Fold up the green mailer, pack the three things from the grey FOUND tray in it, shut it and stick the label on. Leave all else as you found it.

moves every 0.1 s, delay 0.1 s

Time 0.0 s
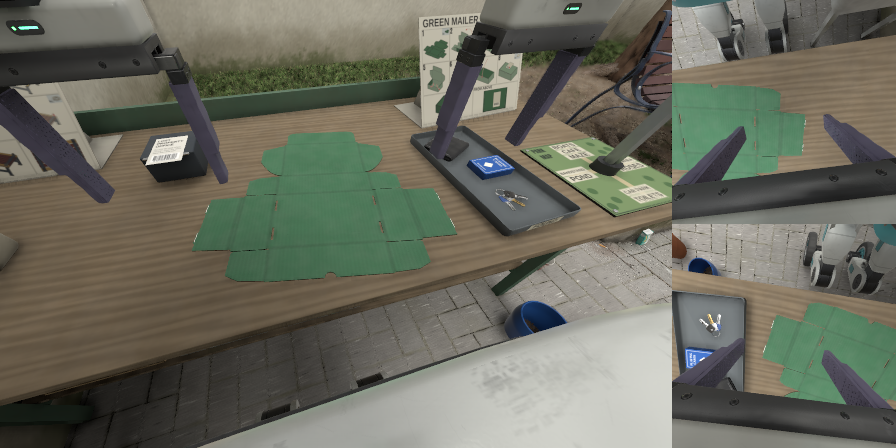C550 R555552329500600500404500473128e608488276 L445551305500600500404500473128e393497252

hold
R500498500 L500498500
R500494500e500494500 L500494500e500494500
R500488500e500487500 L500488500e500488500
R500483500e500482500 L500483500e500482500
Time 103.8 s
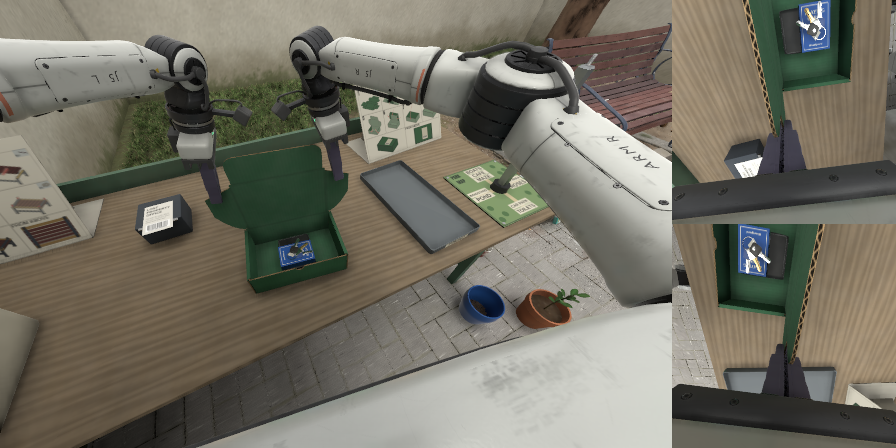C550 R501596367516599505470500596002e550530318 L430596345483598495530500404002e415518279

hold
hold
R501505501
R501505500500503500500 L499505500500497500500
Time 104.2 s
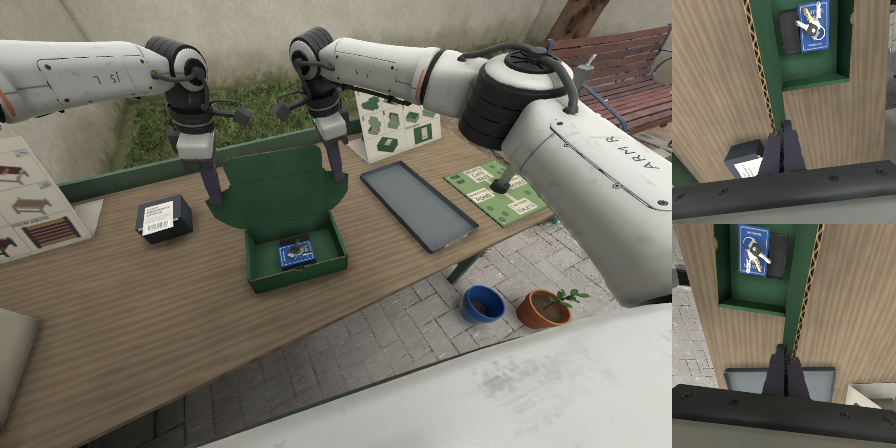C550 R501596367516599505471500596002e550530318 L430596345484598495530500404002e415518279

R501505499500507500500 L500505499500493500500
R501505497500513500500 L501505498500487500500
R501505495500519500500 L502505496500481500500
R501505494500523500500 L503505495500477500500
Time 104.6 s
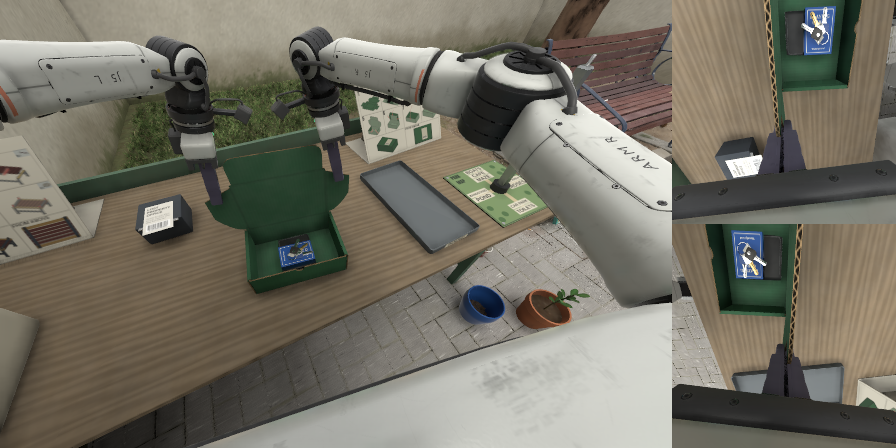C550 R502596365517599502488500599002e549530318 L430596343485598492546500411002e416518279

R500505492500525500500 L504505494501474500500
R500505491501527500500 L505505494501473500500
R499505491501527501500 L506505494501473500500e499496498
R498505491501527501500 L506505495502473500500
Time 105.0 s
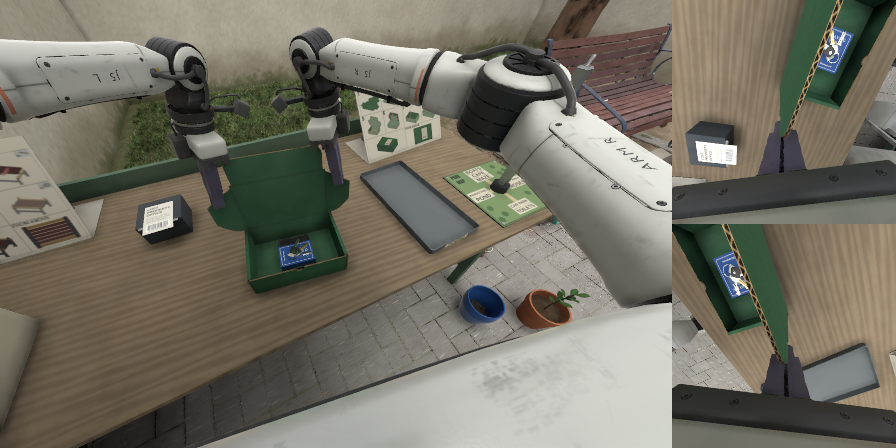C550 R501596361516599496530499595002e550531318 L433596340489599488578501438002e415517279

R497505491501527501500 L507506495502473500500
R496506491501526501500 L508506496502473500500
R496506490502526502500 L508506496503473499500
R495506490502526503500 L509506496504473499500
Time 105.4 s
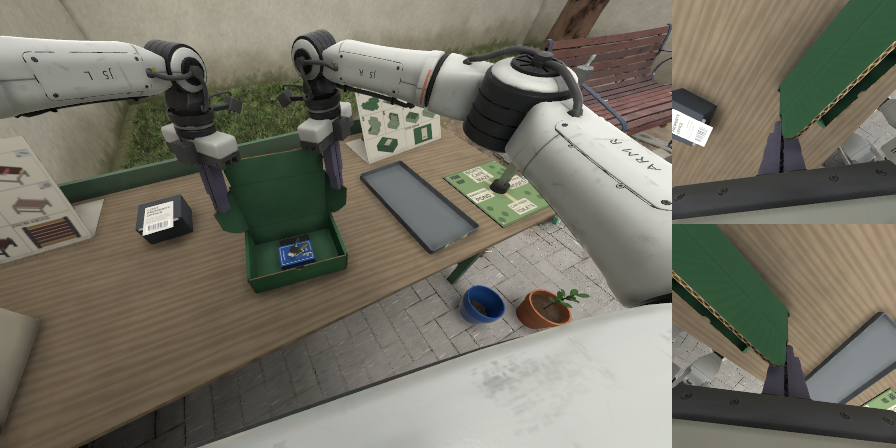C550 R500596358512599494560497580002e553531319 L436596337493599488595503468002e413515277

R495506490502526503500 L509506496504474499500
R494507490503526503500 L509507497504474499500
R494507490504526504500 L509507497505474499500
R494508489505525506500e521500500 L510508495507475498500e490488490
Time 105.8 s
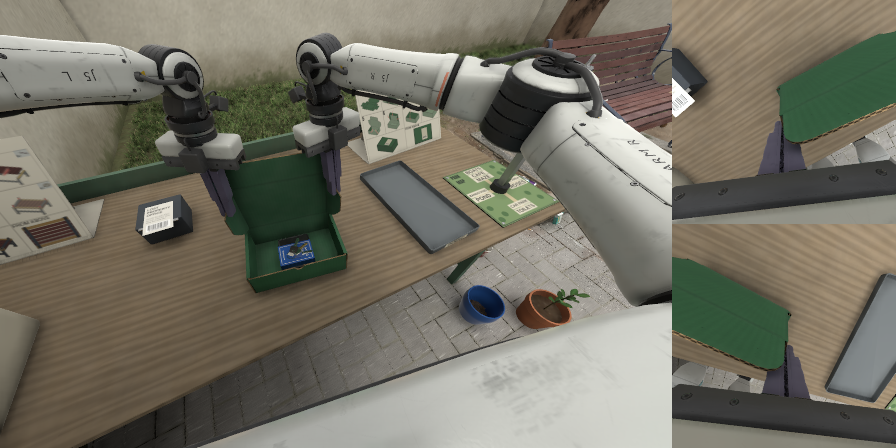C550 R498597353506600497586497551002e560532319 L440597335498600494600503505002e409512274

R494510489507524507500 L510510494510476498500
R496512487510520508500 L509512492513479500500
R498515486513516508500 L508514490515484501500e485490485
R502518484517510508500 L506518486519490503500e482497486
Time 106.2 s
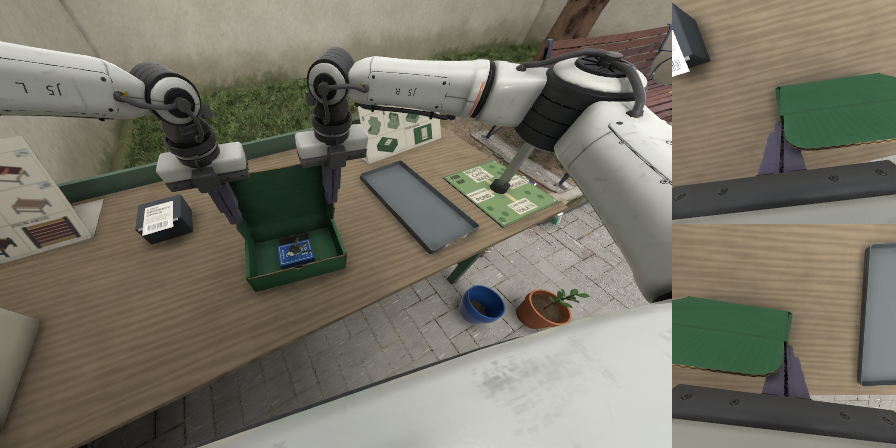C550 R497600348495599514597502524002e572531318 L444600331496599514594498535002e404505268

R504522482520504508500 L505521482521496505500e485501490
R506524482522500507500 L504523482522499507500e493505498
R506524484522499506500 L504523483521501508500e501511507
R506523487520498504500 L503522486518503508500e503524514
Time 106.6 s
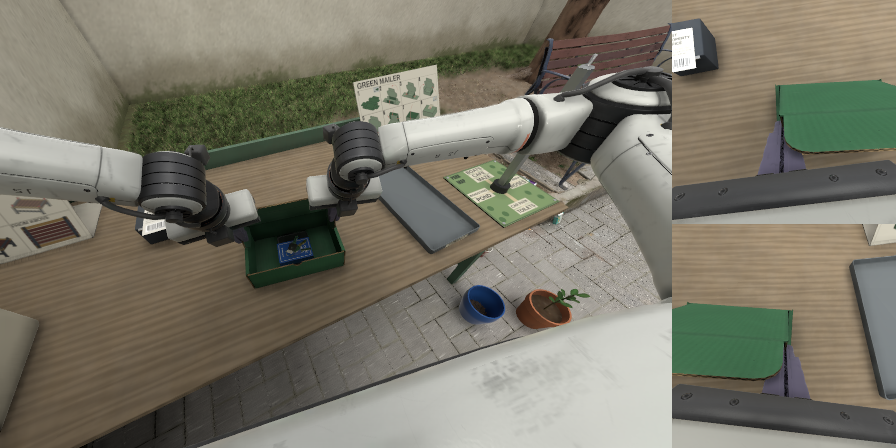C550 R499609340485587547597505523002e583536315 L447609324486587548594496535002e401506266

R505520490518497502500 L502519490516503508500e499535516
R504515494513497501500 L501513494511503506500e499532512
R502509496508498501500 L501507497507502503500e499521506
L501503499e500510502
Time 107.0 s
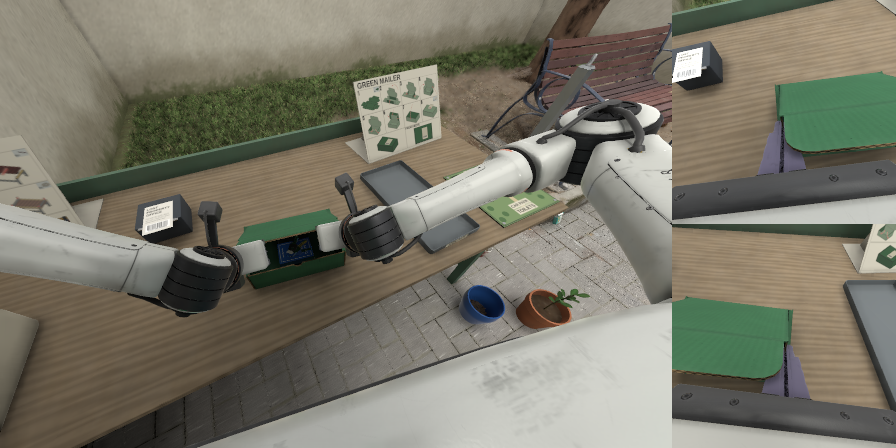C550 R500615337480574564596502528002e583542315 L447615320481574564595499530002e401519271

R500502498 Le500503500
R500501499 L500500500500500500500
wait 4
L501499500
L501499501
L501499501
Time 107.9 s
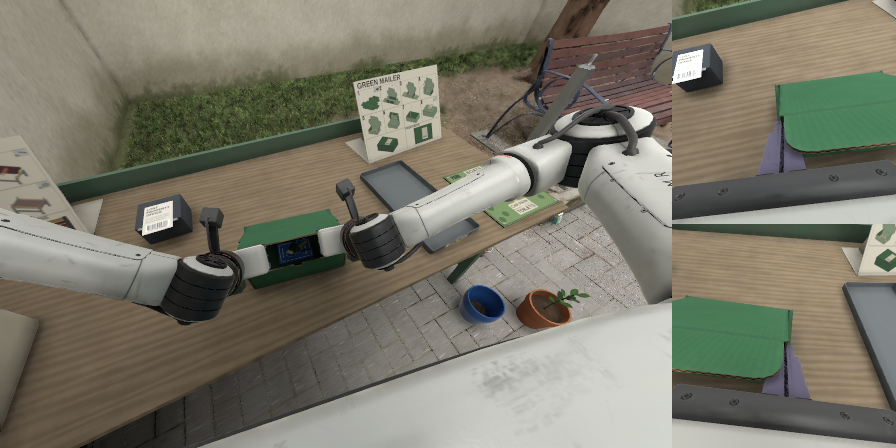C550 R501615337480574564596502528002e583543315 L447615320481574564595499530002e401520271

hold
hold
R500500500500500500500
hold
hold
hold
R500500500
hold
hold
hold
R500500500500500500516
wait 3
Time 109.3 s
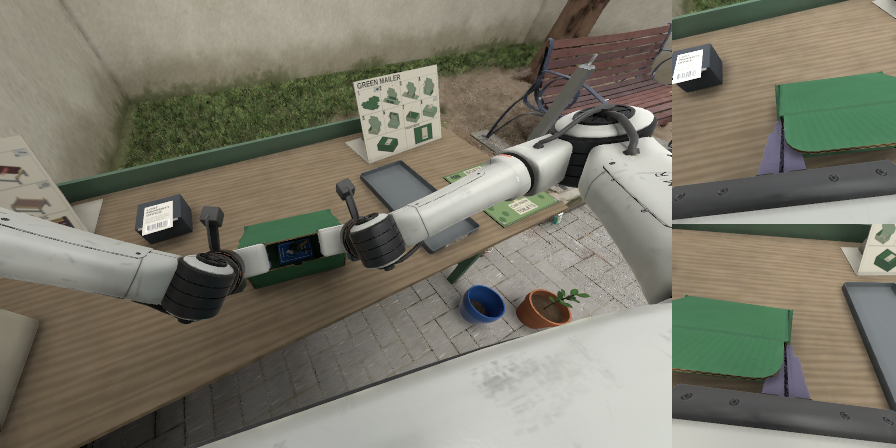C550 R501615337480574564596501528005e583543315 L447615321481574564595499530002e401520271

hold
hold
R500498499
R501493494
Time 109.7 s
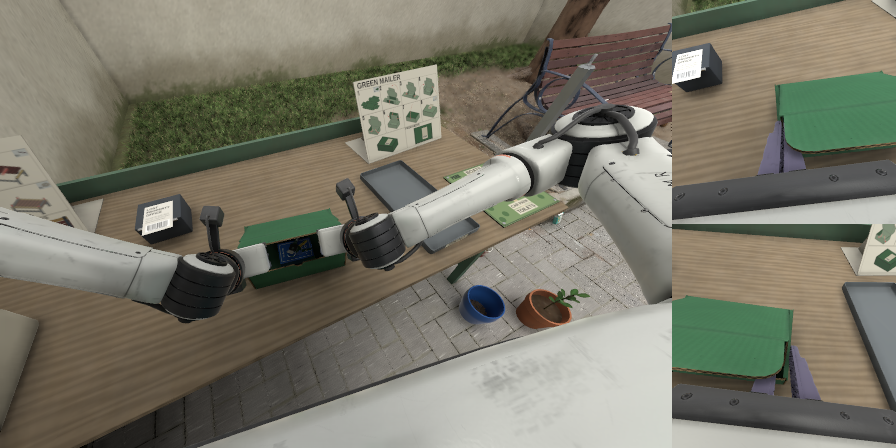C550 R501615337480574564596501528018e583543315 L447615321481575564595499530002e401520271

R502486488501500500500
R503483486
R508484489499500500500
R525489498492500497500
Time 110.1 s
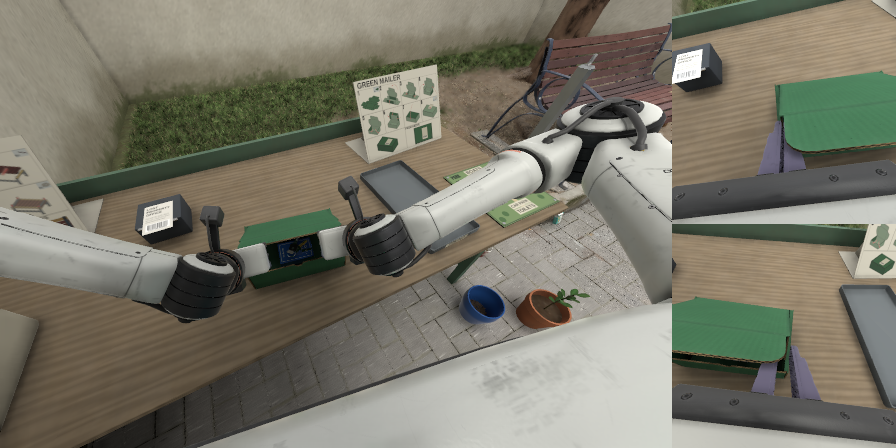C550 R503608332480574564596501528018e584540315 L448615321481575564595499530002e401520271

R537490505486497493515
R529482504487487488500e536469481
R516473500493476484531
R509469498496471482500
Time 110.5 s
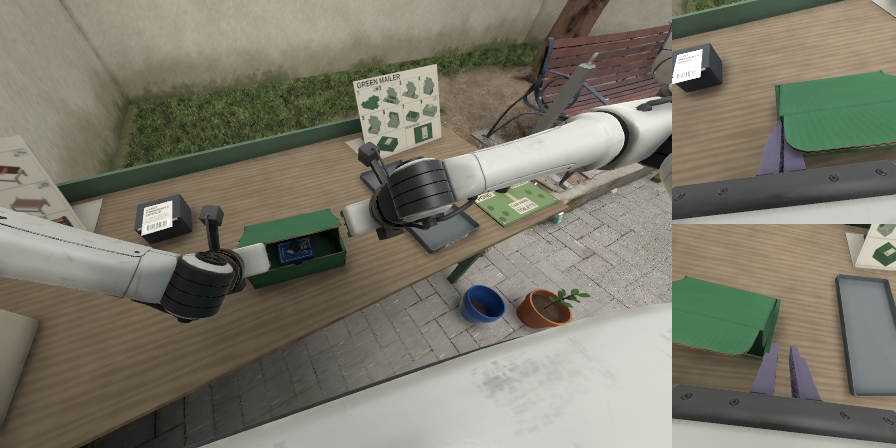C550 R514600333484586548588491546026e599528307 L447615321481575564595499530002e401519271

R506469498497470481538
R500474498495469483500
R491481498491469485510
R478491499486470489500
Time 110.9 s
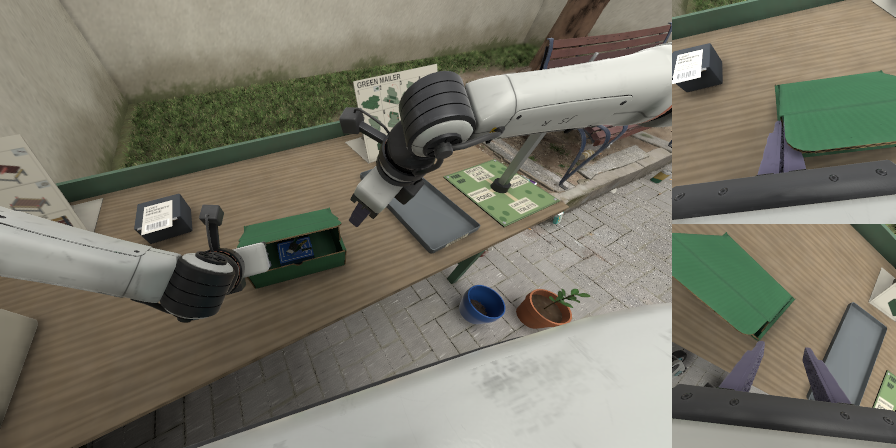C550 R514588332487593534554478581074e598520306 L447615321481575564595499530002e401519271

R467499499481471491511
R463504498479471492500
R462503498479471493510
R463502499480472493500
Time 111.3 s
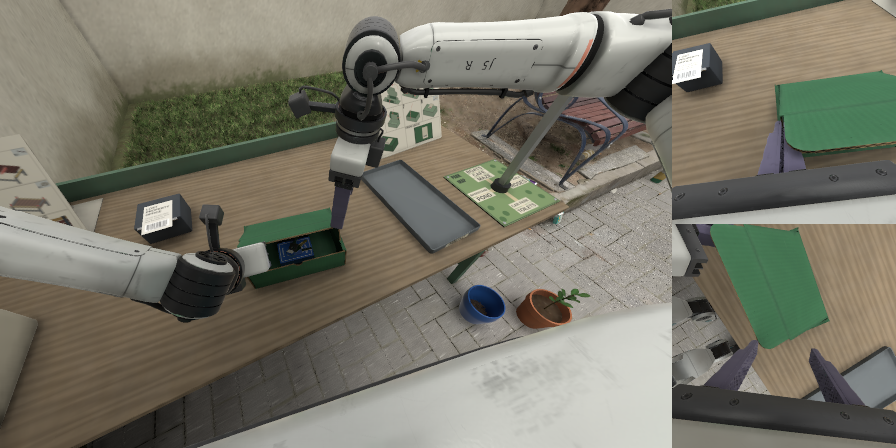C550 R499589331492600499512502599095e577520315 L447615320481575564595499530002e401519271

R465502500481473494509
R467503499482476494500
R469505497484479495500
R471513490490486497500
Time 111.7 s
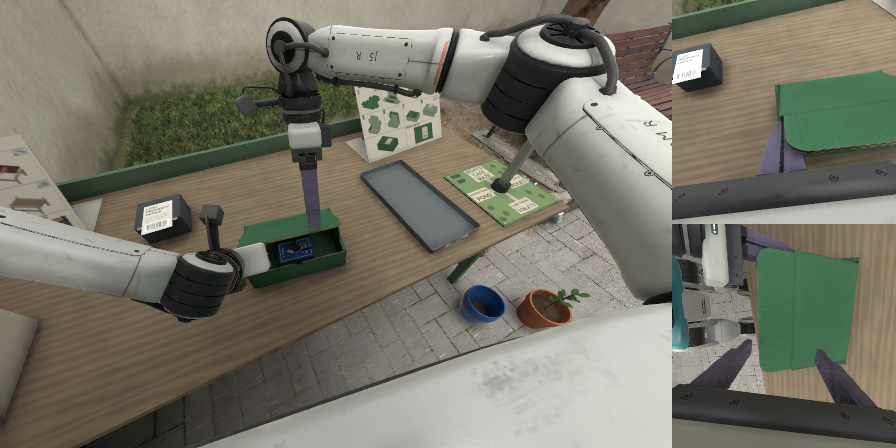C550 R484590330507595470477531592104e547526317 L447615320481575564595499530002e401519271

R475522483497494499500
R483524482500499500500
R489521486500501500500 L500499500501500500516
R495513493499501500500
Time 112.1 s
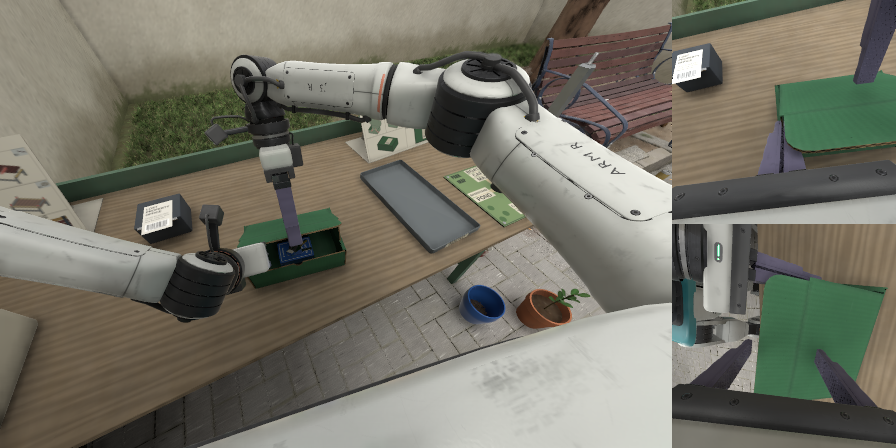C550 R476599323510594466473535590104e538532315 L447615321481575564595499530002e401519271

R498505498
hold
L500500499500500500500
L501495496
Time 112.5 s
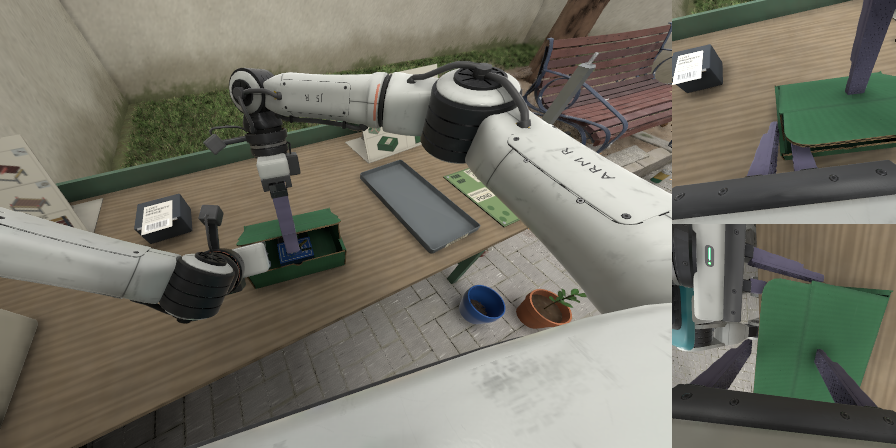C550 R475600322510594466474535590104e538533315 L447614320481574564595499530018e401519271

L502488491501500500500
L502483488
L501483488e498487495
L485488487493501498500e477486477
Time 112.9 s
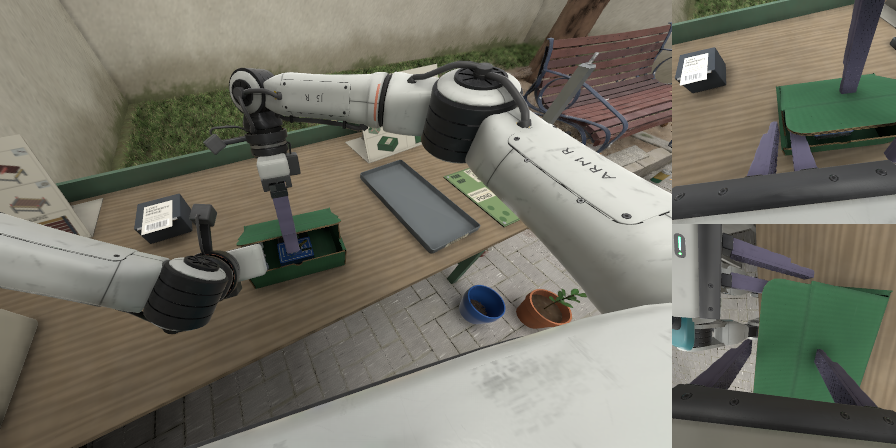C550 R475600322510594466474535590104e538533315 L448608316481574565595498530018e400515269

L465493487485501495516e450496452
R500501499 L458495500483503490500e442507438
R500502498499500499500 L463495519486506486532e454513443
R500503498 L469495532489508484500e472513461
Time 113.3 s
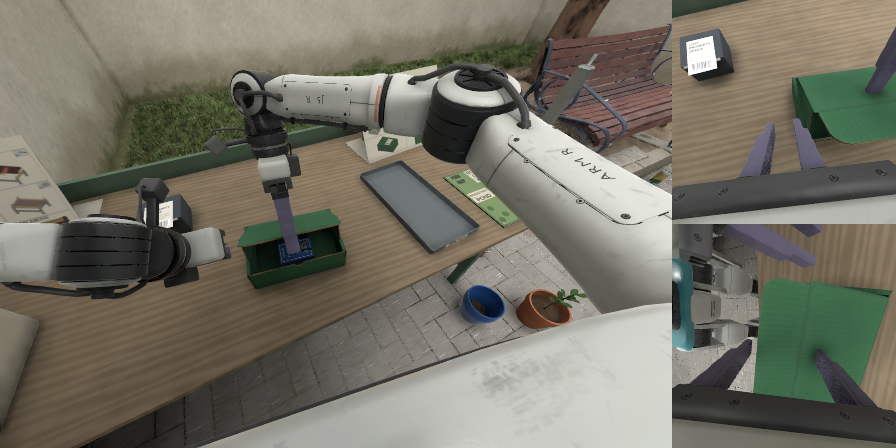C550 R476601322510593466474536590104e538533316 L433606317495588548596491526050e379517247

R501503498498500500500 L473497536490508483509
R501503498 L486504539491507483500
R501504498 L502512543492505484509
R501505498499499499500 L511519545492504485500
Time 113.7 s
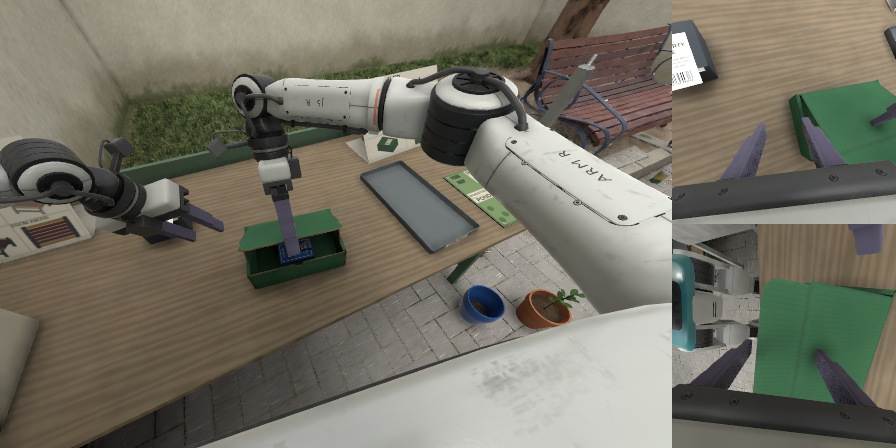C550 R476602321510593465474537589104e538534316 L427607334522591534593470520068e378524248

R501505498 L515522545493503486510
R500504498499500500500 L516522541494502487500
R501504498 L515519536494502488500
R501504498 L516518531495502490500
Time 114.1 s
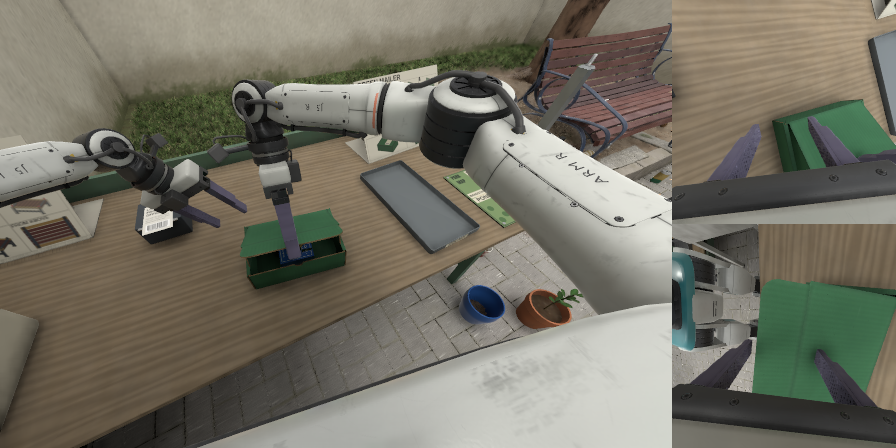C550 R476604320511593464473537589104e538535315 L432616352542588524586453521078e390538265

R501504498 L524522524496502492500
R501504498 L531526516498501495500
R501504498 L533527509499500498503
R500504498499500499500 L530524505
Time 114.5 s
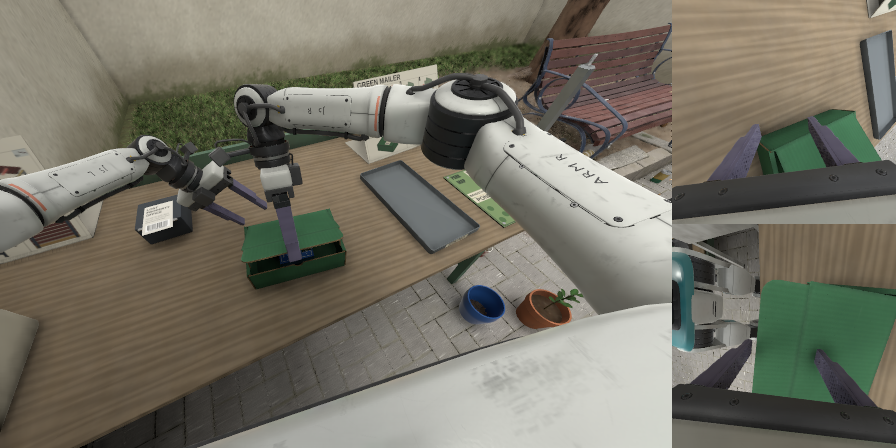C550 R476605320510593464473537589104e538536316 L444626360550584519582447521078e404549275

R500504499 L523517502
L513510501
L506504501500500501503
hold
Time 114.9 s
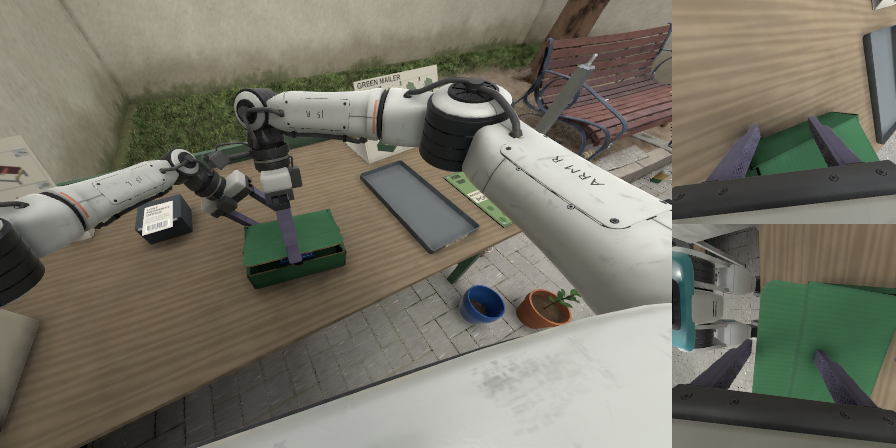C550 R476606319511592463474538589104e538536316 L451631360550585519582447522081e408552277

hold
hold
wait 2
L502502498
R500501502 L505504495
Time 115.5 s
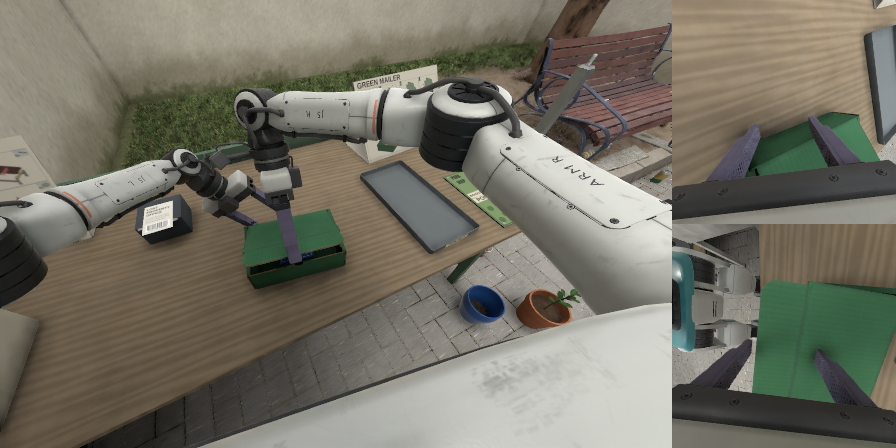C550 R476606319511592463473538588104e538536316 L451631360549585519582447522081e408552276

L507505494
R500502503 L507504495
R499503505 L504503497
R498505507502500501500
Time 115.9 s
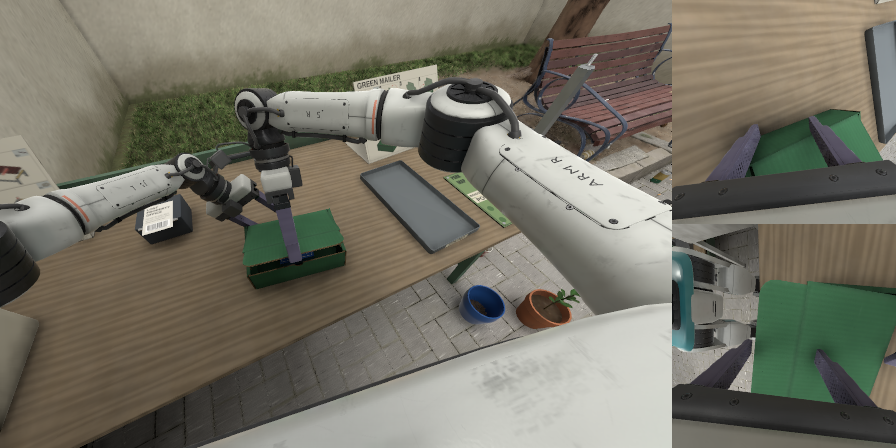C550 R476606320511592463474538588104e537537315 L454633358549585519582447522081e406552276

R499506505508500502500
R499507503514501504500
R499506503516501505500e522486505
R499506504516500505500e520486503
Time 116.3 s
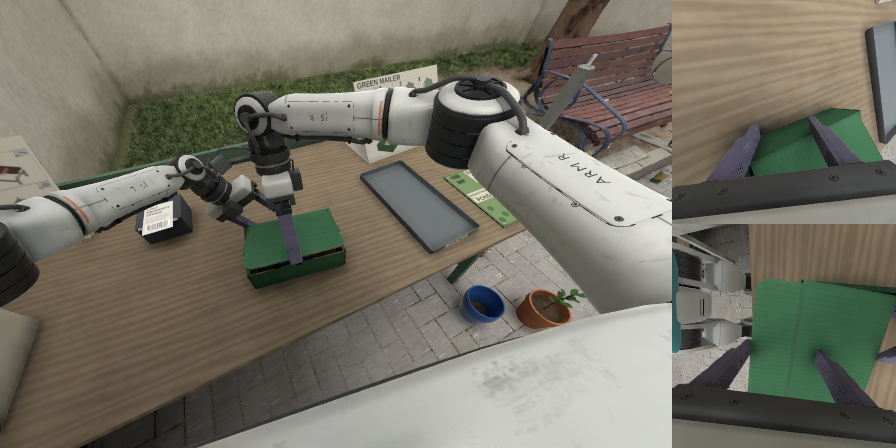C550 R476609321508597476472526593105e543534317 L454633359549585519582447522081e407552276

R498505507517500505500e515488502
R497506510517501505500e513490501
R495507517518501506500e508489500 L503501497
R494509524517501506491e504493500
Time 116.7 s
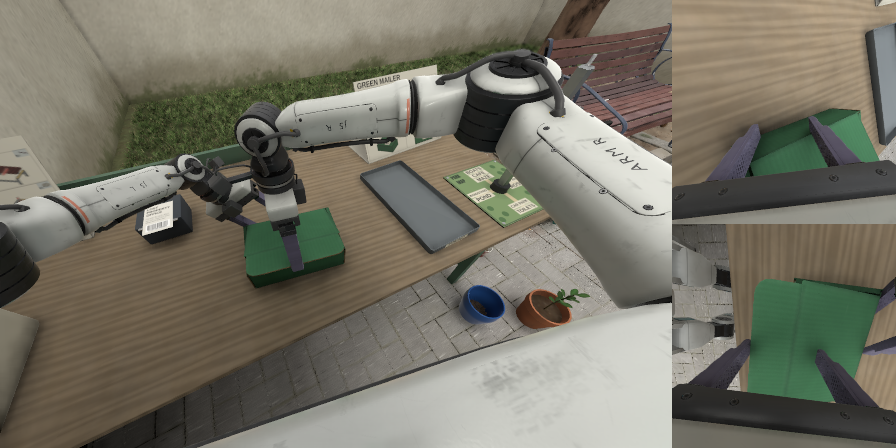C550 R476611322501600497471503596107e548529317 L453633359549585520582448522081e406552276

R492508530510501504500e498501500 L506501494499502499500
R492508528501501500483e491508499
R493512528495501498500
R495522522490501497500
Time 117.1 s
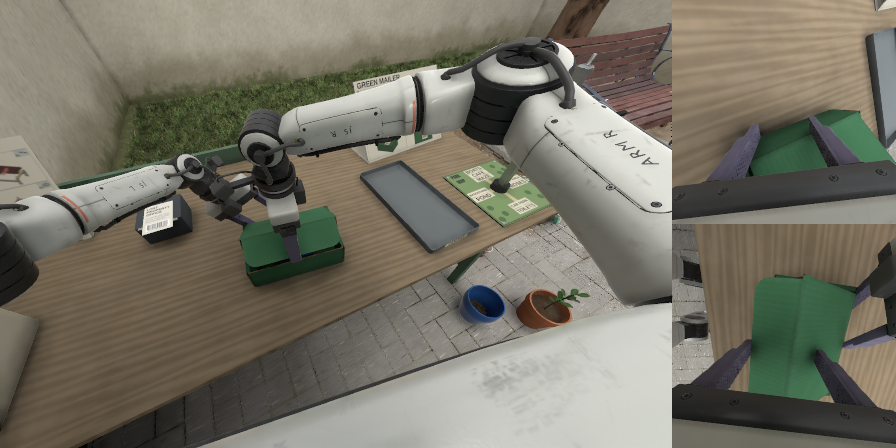C550 R472610332497599510470489595096e545528318 L452632360548585521582448523081e406552277

R499522508
R500512501498501501500
R502511497503501502497
R502512495504501502500
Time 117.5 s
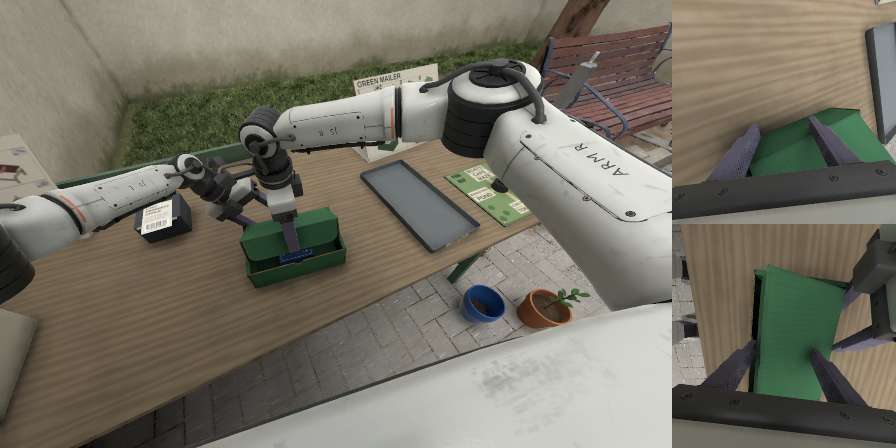C550 R472616335499600505471495596087e544532317 L454632358549585520582447522081e406551276

R502511494504501501500
hold
hold
R501503498498500500500
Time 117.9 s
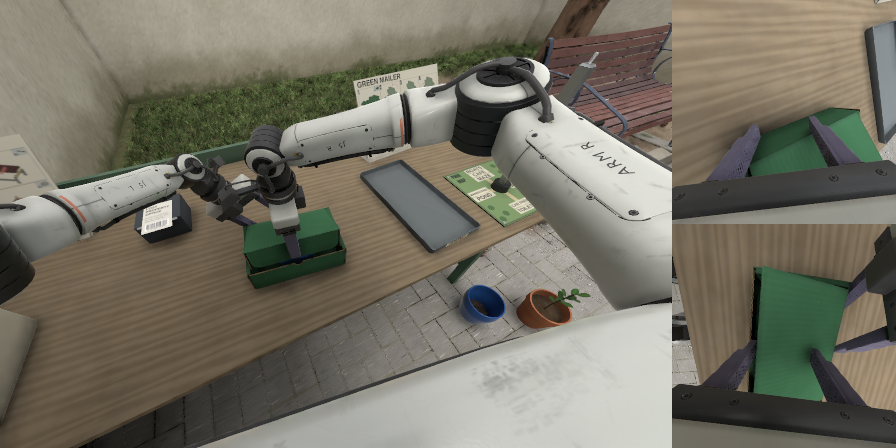C550 R472619334497599511472488595087e546532317 L454632358550585519582447522081e406551276

hold
hold
R500500500500500500500
hold
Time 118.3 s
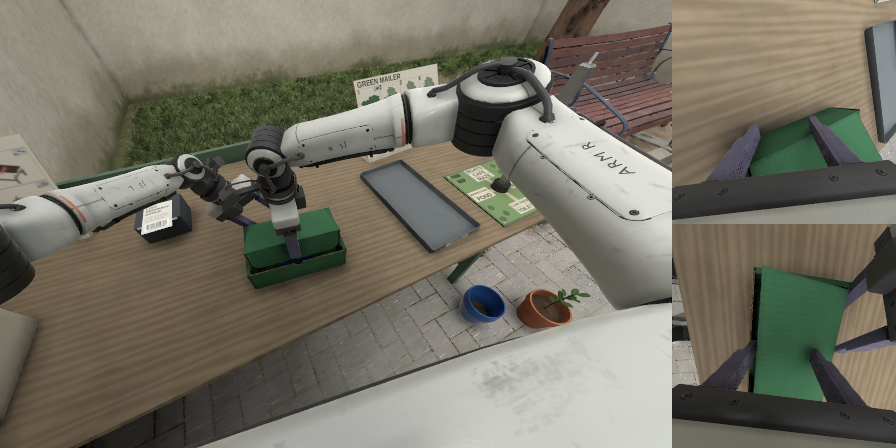C550 R472619334497599511472488595087e546532317 L454632358550585519582447522081e406551275

hold
hold
hold
R501504498
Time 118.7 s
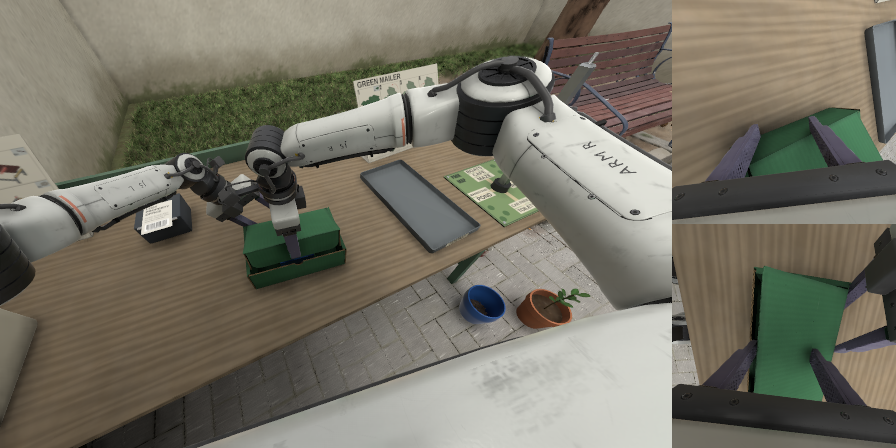C550 R472618334497599511471488595087e546532317 L454632358550585519582447522081e406551275

R502506496499500500500 L499501499
R503507494497500499500
R504507492495500498516
R504508489495501498500
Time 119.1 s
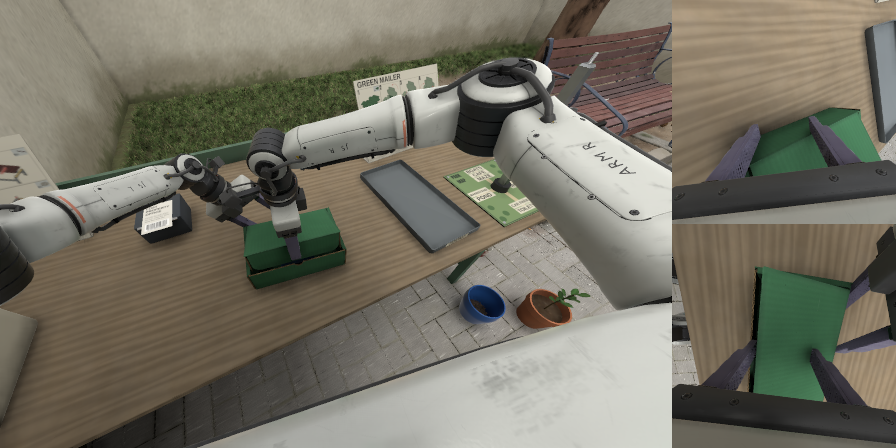C550 R472620333497599510471489595088e547532317 L454633358550585519582447522081e406552275

R504510488495501498520
R503511489494500498500
R502511494495500499510
R502512495495500499500 L500500501
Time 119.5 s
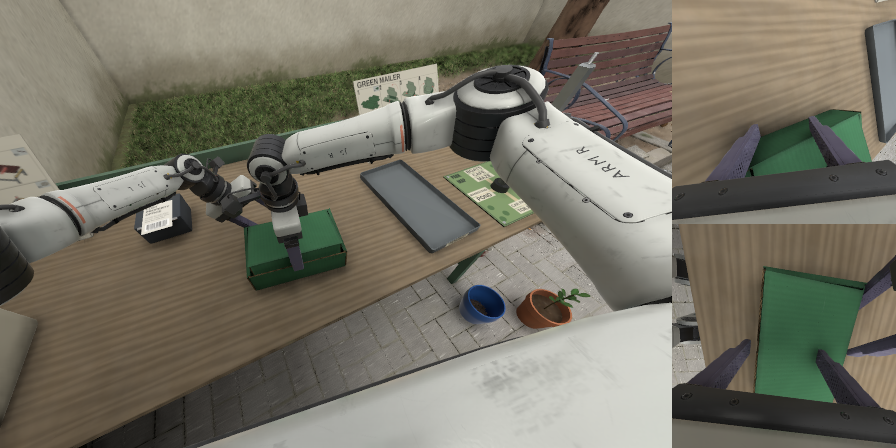C550 R474622329499600505472495596112e546535318 L454633358550585519582447522081e406552275

R501512496495500499500
R501508497
hold
hold
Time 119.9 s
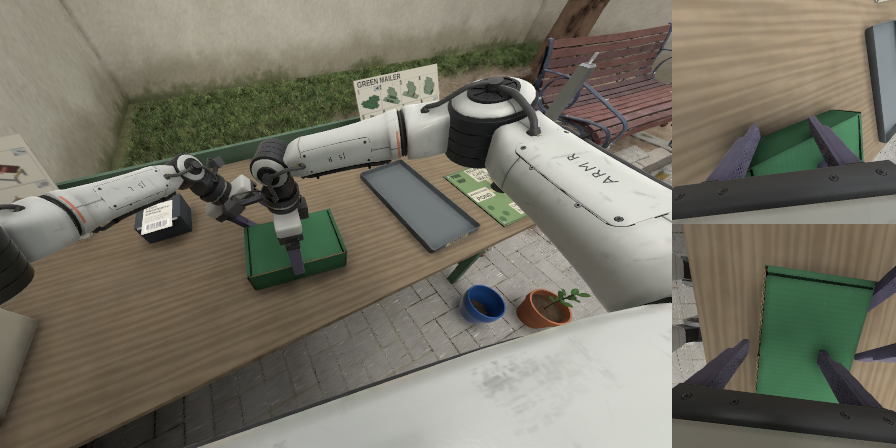C550 R474625328499600502472498596112e546536318 L454633358550585519582447522081e406551275

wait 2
R501502497 L498496499
R501498497 L495491498
R501491497 L490483496
R500483499 L486476494
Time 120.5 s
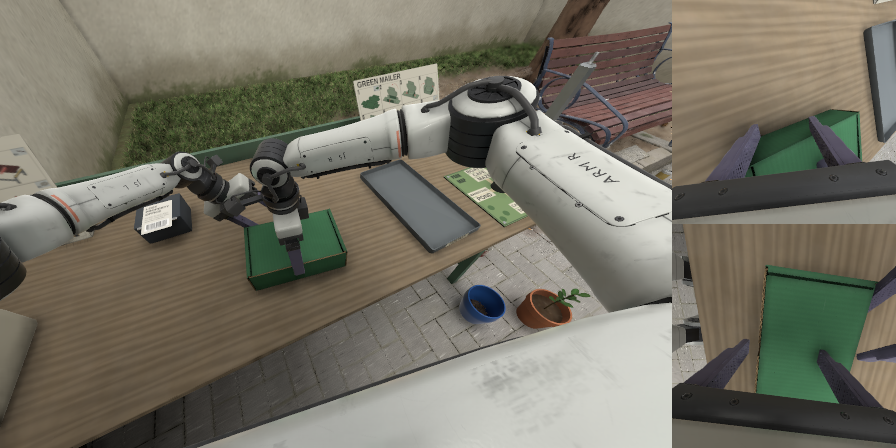C550 R474623328500600501471499596112e546535317 L452628357550585519582447522081e403549274

R500478500 L482470493
R500476500 L481468492
R500478500 L482469493
R500480500 L484473494
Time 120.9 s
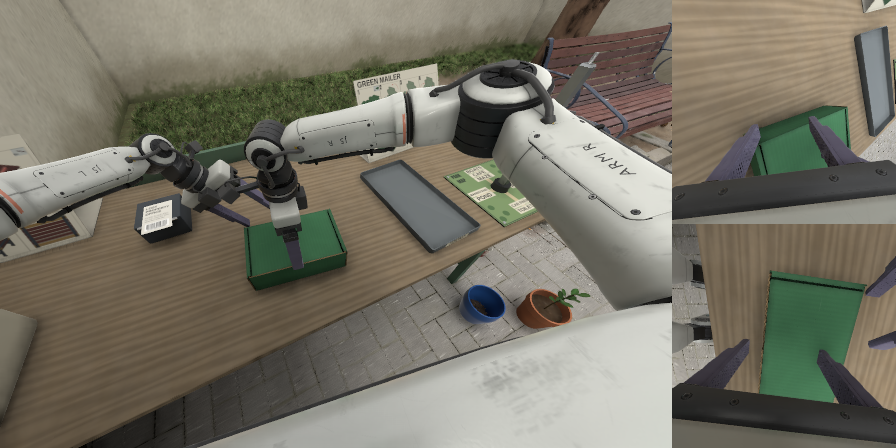C550 R474615328499600501471499596112e547531317 L445617354549585520582447522081e395541269

R501486500 L488480496
R500492500 L493488497
R500497500
hold
